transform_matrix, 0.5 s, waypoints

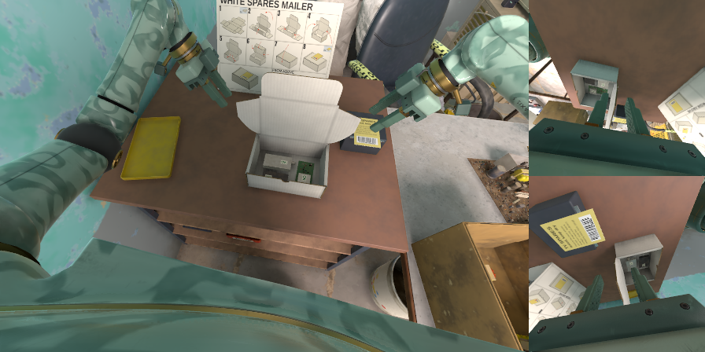R 569 -156 198, -1 50 -86, -100 -3 0, 49. L 555 227 197, 2 -50 -87, 100 3 0, 30. Base. Head 13 59. Camera 123 16 583, 50 12 -86, 23 -97 0
right matrix: 0.024 -1.000 -0.013 0.569 -0.863 -0.028 0.505 -0.156 -0.505 -0.001 -0.863 0.198; gripper: 0.049
left matrix: -0.029 0.999 0.016 0.555 0.866 0.033 -0.498 0.227 -0.499 -0.001 -0.867 0.197; gripper: 0.030
base: 0.000 0.000 0.000
head: 0.235 1.032

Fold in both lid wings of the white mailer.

right matrix: 0.023 -1.000 -0.011 0.571 -0.863 -0.026 0.504 -0.140 -0.504 -0.002 -0.863 0.181; gripper: 0.045
left matrix: -0.039 0.999 0.021 0.557 0.867 0.044 -0.497 0.211 -0.497 -0.001 -0.868 0.179; gripper: 0.044
